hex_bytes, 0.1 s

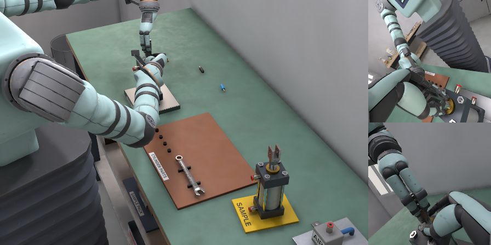R -140 882 1458, -52 31 79, 83 0 55, 6, tips 13 27 104, 13 53 105, 5 38 53. L -144 845 1459, 1 100 -1, 5 1 100, 19, tips 13 -22 104, 18 -54 105, 4 -53 105. Base. Camera 1066, -2 62 78, 100 3 0

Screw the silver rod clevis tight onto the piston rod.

8037FB805800800800FFF800800800800800800800800800809805800800800800F2D7F3800800800800800800800800800800800
